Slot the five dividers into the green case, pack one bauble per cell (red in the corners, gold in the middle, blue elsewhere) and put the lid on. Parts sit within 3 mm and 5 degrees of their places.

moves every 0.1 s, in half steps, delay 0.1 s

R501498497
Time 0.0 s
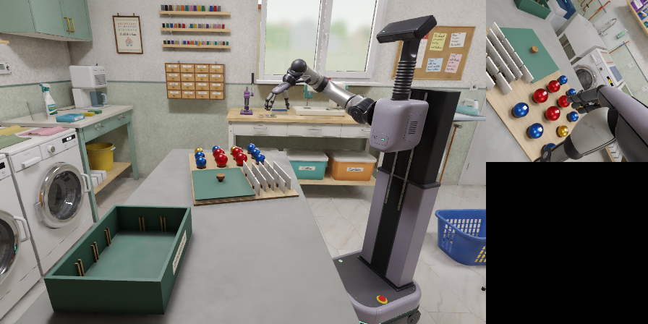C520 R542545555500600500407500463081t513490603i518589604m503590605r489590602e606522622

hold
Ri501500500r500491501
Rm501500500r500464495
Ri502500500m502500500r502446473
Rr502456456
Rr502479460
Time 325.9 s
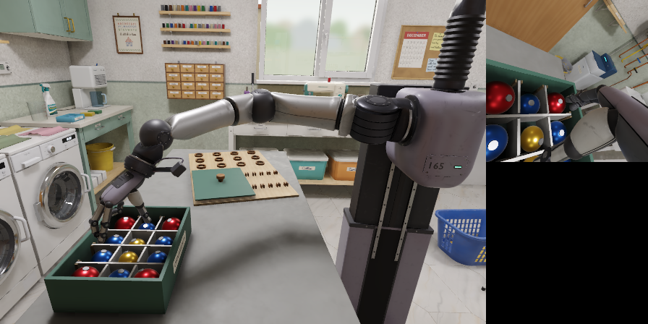C520 R442580368501600499429500429081t513490604i519588605m505585605r492534555e514526432

Rm500503500
hold
Rt500501500i500499500m500499500
R510500505500496500500t500514502i500491501m500490500
R526500512500490500500t500517501i500488500m500488500
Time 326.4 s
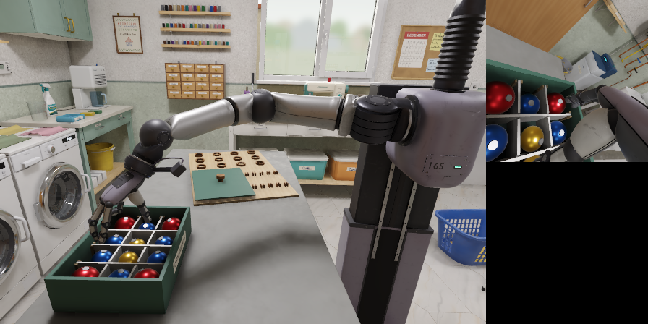C520 R442580368501600499429500429081t513490603i519586605m505589605r492534555e514526432

R547500523500478500500t500516501m500488500
R568502534501468502500t500512500m500488500
R585504543501460502500t500506500i501493499m500488500
R595504547501456502500t500506500i500489500m500489500
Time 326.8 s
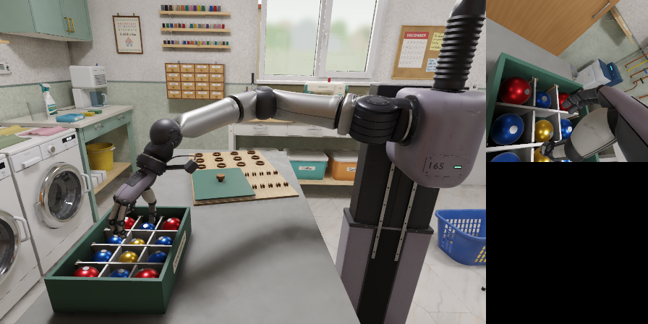C520 R449581372501600499438500421053t513509605i519575605m505573605r492534555e516525438

R602506549500452500500t500504500i500494500m500495500
R605506550500452500500t500504500i500495500m500497500
R603506551502452499500i500499500m500498500
R599506548502454499500t500503500i500498500m500497500r500501498
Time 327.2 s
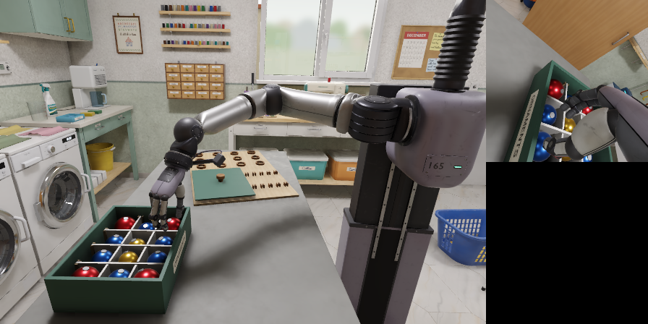C520 R465582380500600500461499408040t513514605i520566605m505565605r492534555e524524452

R586504542502458499500t500501500m500499500r500501500
R570502531500466500500i500499500r500500501
R546502521499478498500t500499500
R528502511499488498500
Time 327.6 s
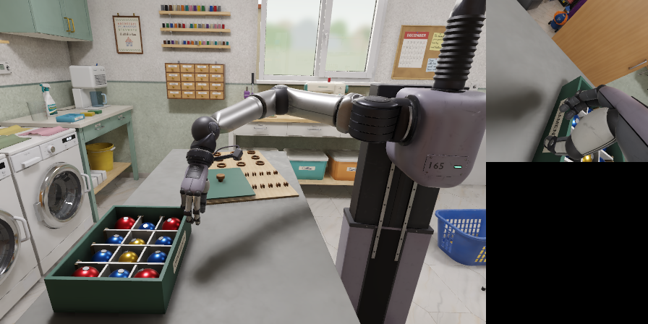C520 R478582387499600500482500402037t513515605i520565605m505564605r492534555e531525461

R512500504
hold
hold
hold
B497500500
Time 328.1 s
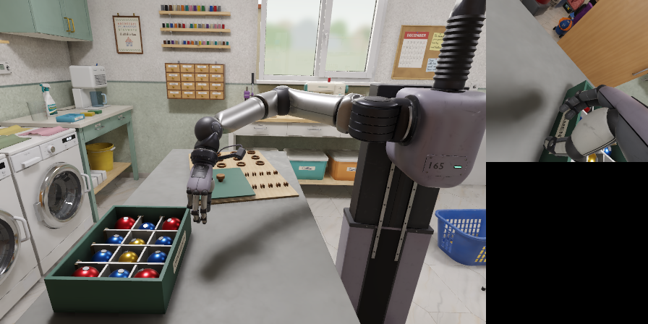C520 R480583388500600500485500401037t513514605i520565605m505564605r492534556e533526463

B490499500
B480497500
B470495500
B460495499
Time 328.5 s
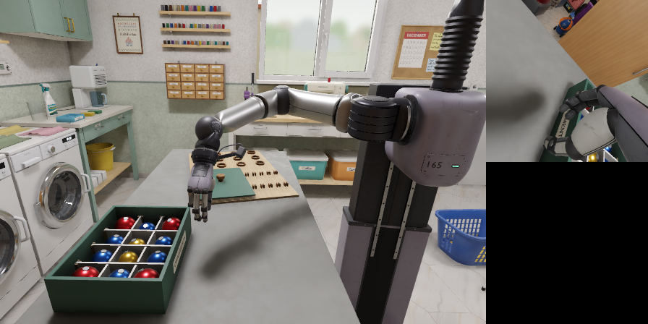C520 R480583391500600500485500401037t513514605i520565605m505564605r492534556e533526467

B452494499
B446493499
B441492500
B437491500
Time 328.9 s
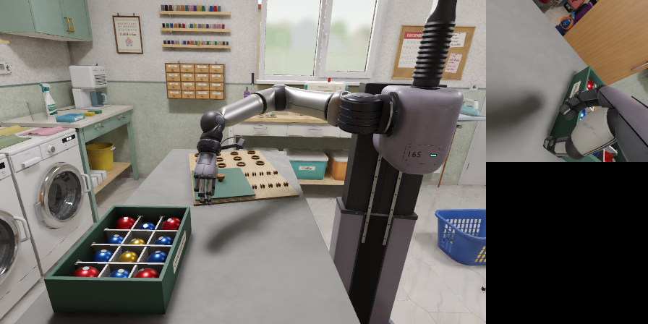C520 R481583413500600500485500401037t513514605i520565605m505564605r492534556e533526488

B435491499
B434491499
B435491499
B437492499
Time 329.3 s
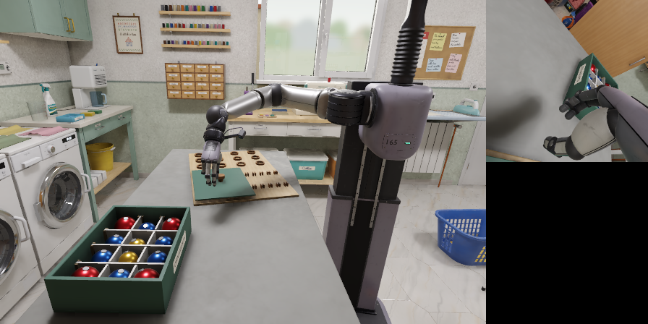C520 R481583442500600500485500401037t513514605i520565605m505564605r492534556e534526517

B441493499
B447493499
B454493499
B461494500
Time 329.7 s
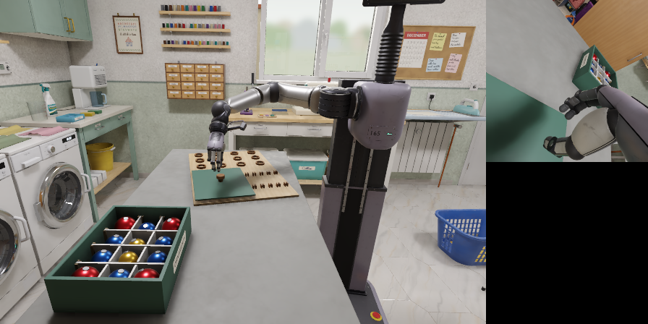C520 R482582469500600499484499401037t513514605i520565605m505564605r492534556e535526543

B470496500
B480498500
B490499500
hold
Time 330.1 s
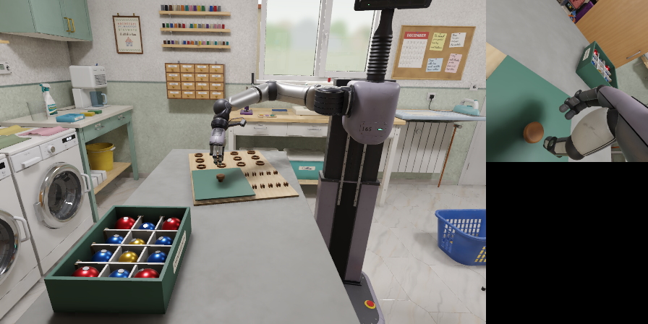C520 R482583484500600499484499401037t513514605i520564605m505564605r492534556e535526557

hold
hold
hold
hold
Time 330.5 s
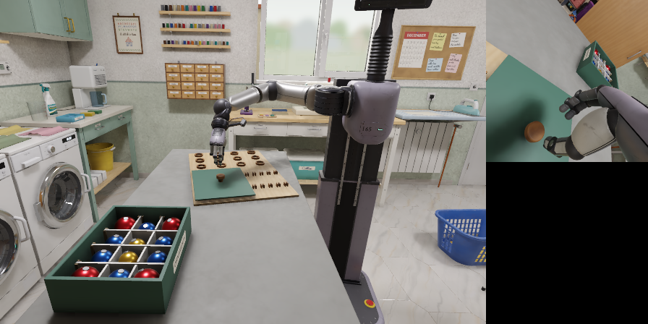C520 R482583483500600500484500401037t513514605i520565605m505564605r492534556e535526558

hold
hold
R503516497
R505534496
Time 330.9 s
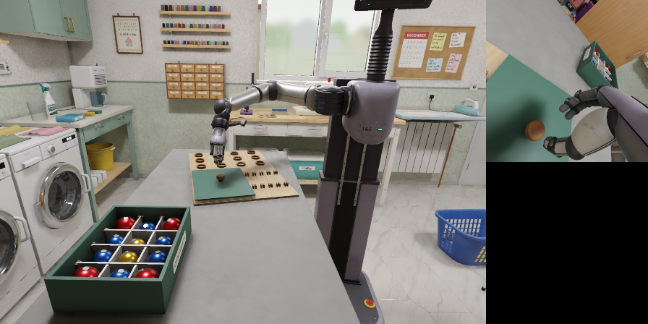C520 R482583484500600500484500401037t513514605i520565605m505564605r492534556e535526558

R504552494
R504560494
R502560495
R503556497
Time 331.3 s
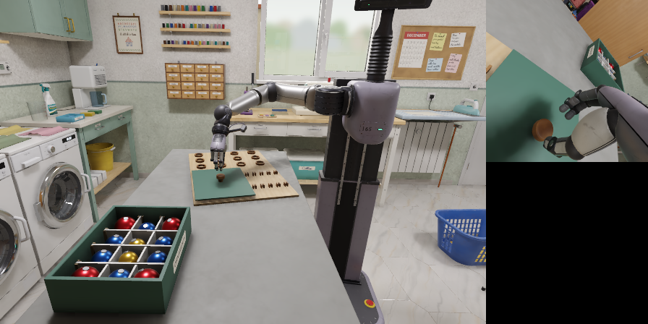C520 R482590483500600500484500401037t513514605i520564605m505564605r492534556e534527557

R502552499
R502544499
R502530499
R502516499
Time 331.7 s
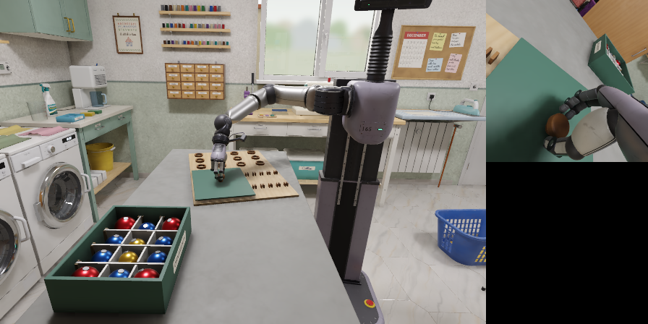C520 R482598483500600500484500401037t513514605i520564605m505564605r492534556e532530556

hold
Rt500504500i500496500m500496500
Rt500505500i500495500m500495500
Ri500495500m500495500
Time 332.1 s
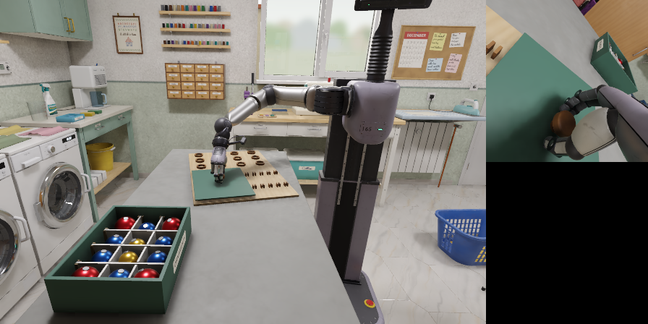C520 R482601483500600500484500401036t513515605i520564605m505563605r492534556e532530556

Rt500504500i500495500m500495500
Rt500504500i500495500m500495500
Rt500504500i500495500m500495500
Rt500505500i500499500m501500500
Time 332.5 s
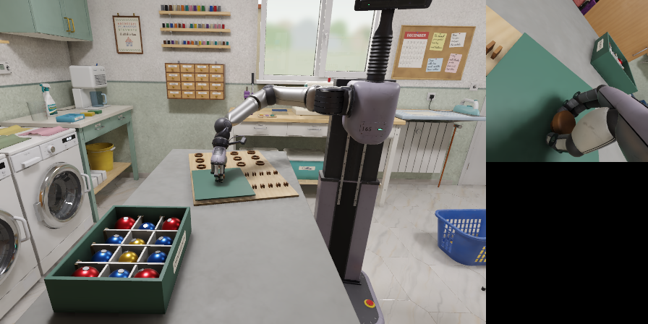C520 R482601483500600500484500401025t513520605i520558605m505557605r492534556e532530556

Rt500504499i500498499m500498499
Rt500509498i499496499m500496498r500500498
Rt501513496i499493498m499493497
Ri499493498r500500497
Rt501513496i499492498m500492497
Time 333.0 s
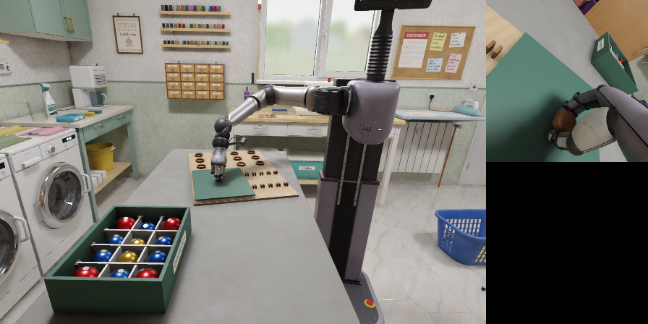C520 R482601483500600500484500401019t513524604i520556605m505555605r492534554e532531556

Rm500493498r500500498
Rr500500498
Rr500500498
hold
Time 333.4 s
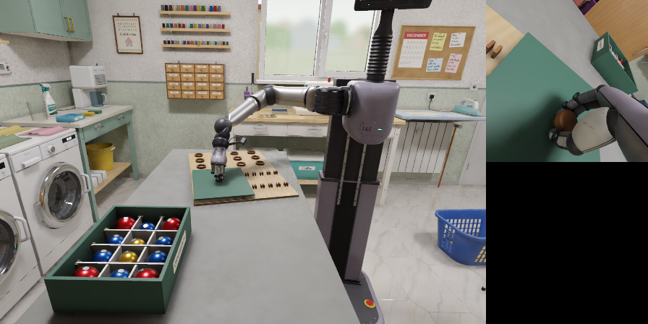C520 R482601483500600500484500401017t513525604i520555605m505554605r492534551e532531556

Rr500500498
hold
hold
Rt500511497r500501498
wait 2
R502480499
R502466499r500501499
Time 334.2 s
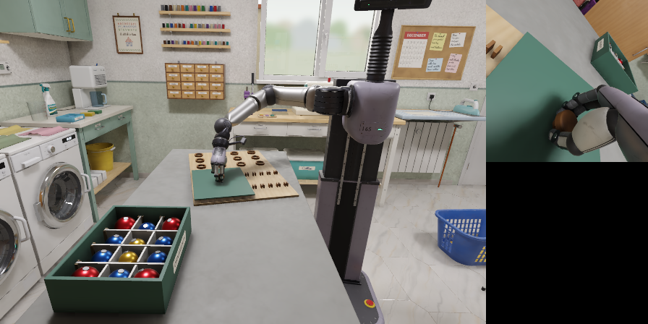C520 R482601483500600500484500401017t513525604i520554605m505554605r492535548e532531556

R502454499
R502452499
R502464499
hold
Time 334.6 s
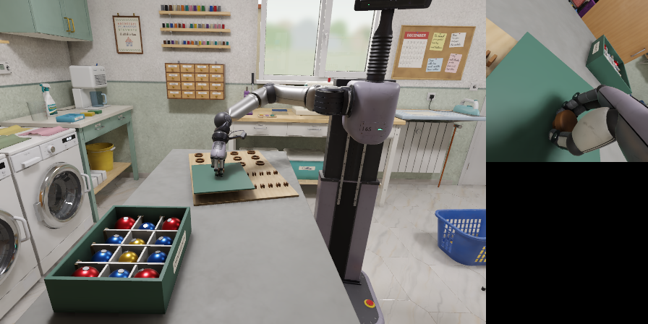C520 R482594483500600500484500401017t513525604i520554605m505554605r492536547e533529557

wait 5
R503498497
hold
hold
hold
R502478499
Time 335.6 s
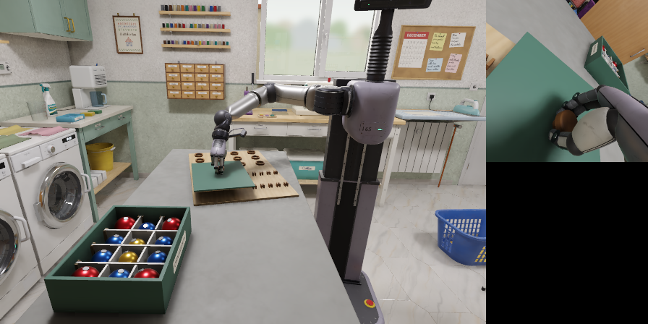C520 R482593483500600500484500401017t513525604i520554605m505554605r492536547e533528557

R499456498
R490426495
R475412490500504500500
R441428480500510500500
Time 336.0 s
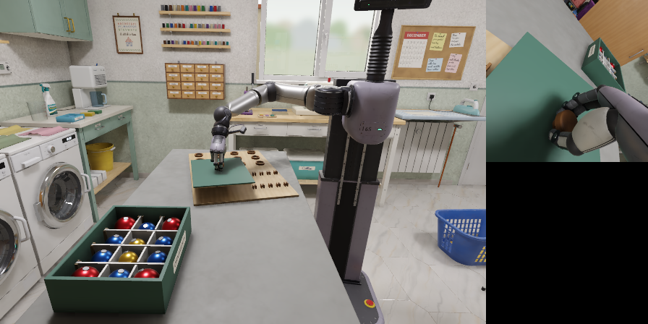C520 R481588483500600500484500401017t513525604i520554605m505554605r492536547e534526557

R409456468501516502500
R384480460501520502500
R374492456501520502500
R375496458501520502500
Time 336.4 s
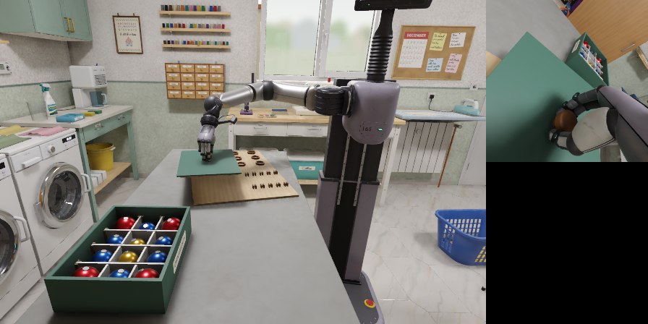C520 R469579479500600500477500403017t513525604i520554605m505554605r492536547e528525550

R382496459501520502500
R402496467501518502500
R426496474501514502500
R458496484
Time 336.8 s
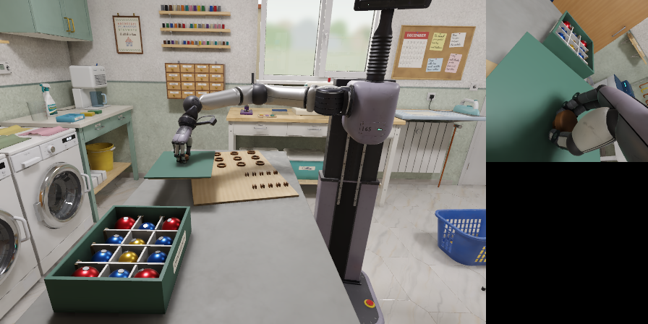C520 R449579473500600500467500406017t513525604i520554605m505554605r492536547e518528533

hold
hold
R500494500
hold
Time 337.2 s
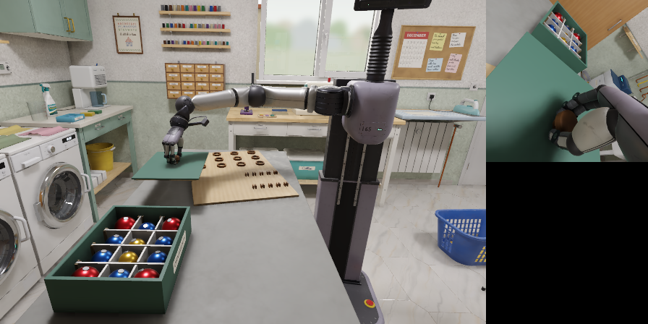C520 R444579471500600501464501407017t513525604i520554605m505554605r492536547e516529527

hold
hold
R504496499 B502500500
B509501500
B519503500
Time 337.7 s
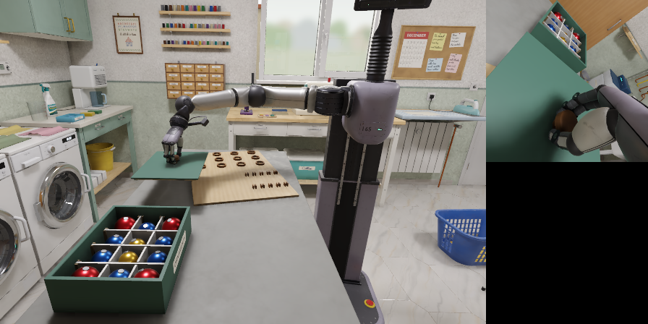C520 R443579471500600500464500407017t513525604i520554605m505554605r492536547e516529527

B529504500
B538505500
B547507500
B553508500
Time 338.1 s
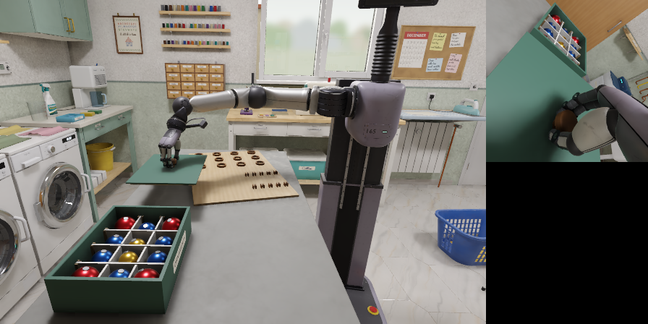C520 R443579459500600500464500407017t513525604i520554605m505554605r492536547e515529514

B558508501
B562509501
B565509500
B566509500
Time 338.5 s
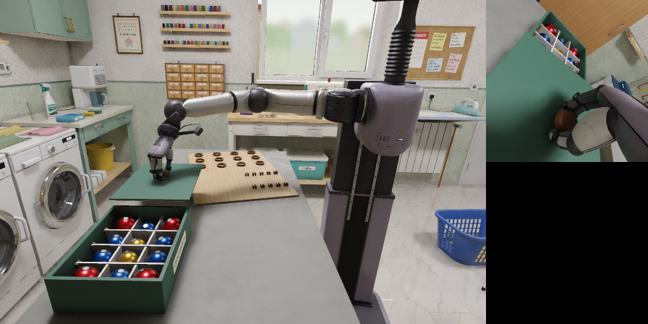C520 R443579433500600500464500407017t513525604i520554605m505554605r492536547e515529489

B566509500
B563509500
B560509501
B555508501
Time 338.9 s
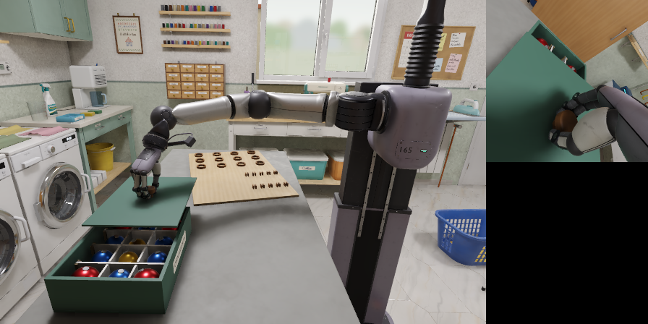C520 R442579403500600501464501407017t513525604i520554605m505554605r492536547e515529460

B548507500
B540506500
B532505500
B523503500
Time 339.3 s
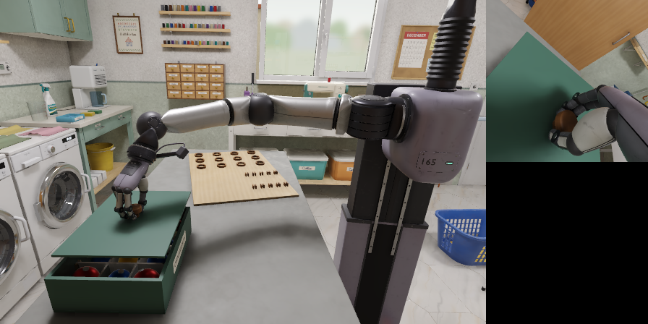C520 R442579380500600501464501407017t513525604i520554605m505554605r492536547e514529437

B513502500
hold
hold
hold
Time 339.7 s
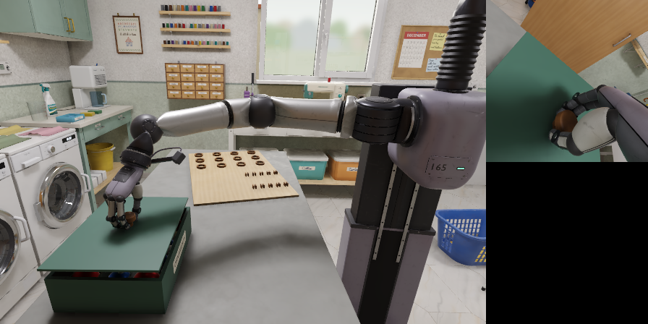C520 R442579374500600501464501407017t513525604i520554605m505554605r492536547e514529431

hold
hold
hold
hold
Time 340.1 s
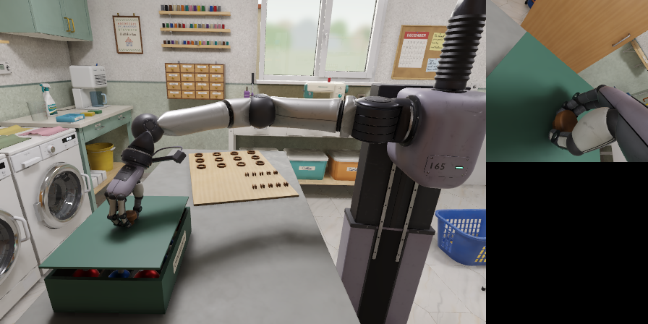C520 R442579375500600501464500407017t513525604i520554605m505554605r492536547e514529431

hold
R505504502
R506512504
R504518505
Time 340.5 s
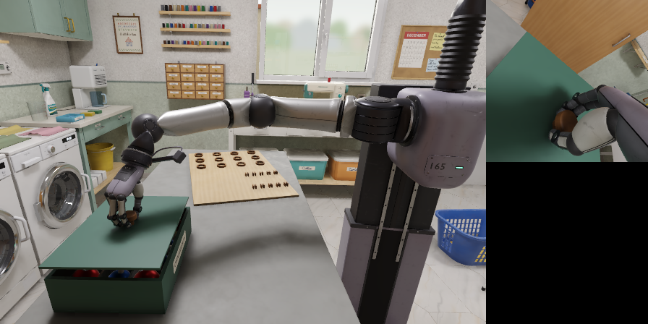C520 R442580375500600501464500407017t513525604i520554605m505554605r492536547e514529431

R504518505498502501500
R503518503
R503516501
R504516500
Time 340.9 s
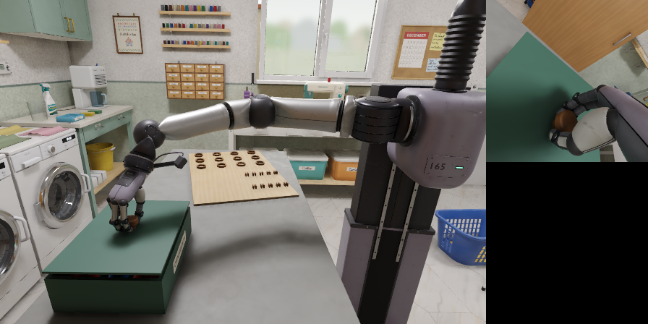C520 R442583375500600500463500407017t513525604i520554605m505554605r492536547e515529432

R504514499
hold
hold
hold
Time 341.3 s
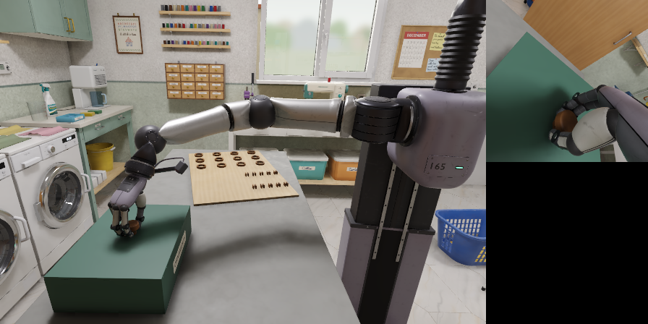C520 R443586375500600500463500407017t513525604i520554605m505554605r492536547e514530431

hold
R502502499t500505499i500497499m500496499
Rt500501500i500499500m500499500
Rt500498500i500502500m500502500
Rt500497500i500503500m500503500
Rt500496500i500504500m500504500
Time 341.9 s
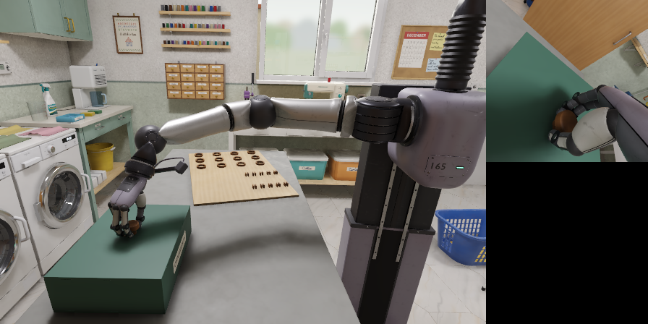C520 R443586375500600500463499407019t513524604i520556605m505555605r492536547e514530431

Rt500492500i500507500m500509500r500499502
Rt500490500i500509500m500510500r500499504
Rt500490501i500509500m501510500r500498505
Rt500491501r500499505
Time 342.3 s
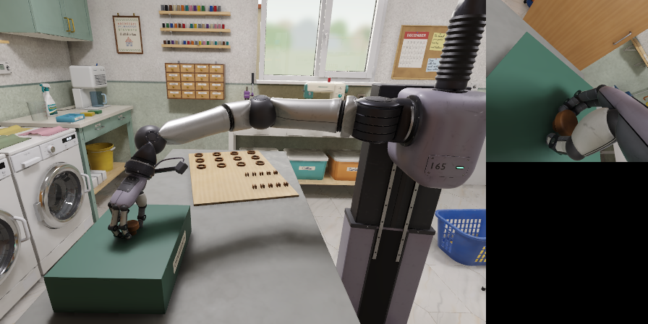C520 R442586375500600500463499407033t513517603i520563605m505563605r492535549e514530431

Ri500504501r500499505
Ri500499501m500499501
Ri500497501m500497501
Rt500499501i500497500
R503502501503500501500t500505500m500498500
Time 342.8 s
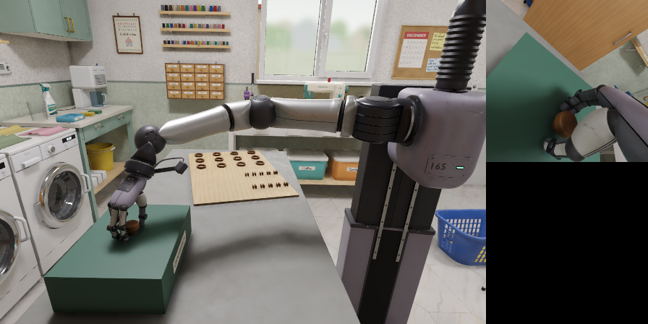C520 R442586375500600499463499407043t513511604i520567606m506567605r492533555e514530431

Rt500512499i499496499m500496499r500501498
Rt501518497i499494499m499494498r500500497
Rt501516497i499494499m499493498
R504500499t500506499m500496500r500500498
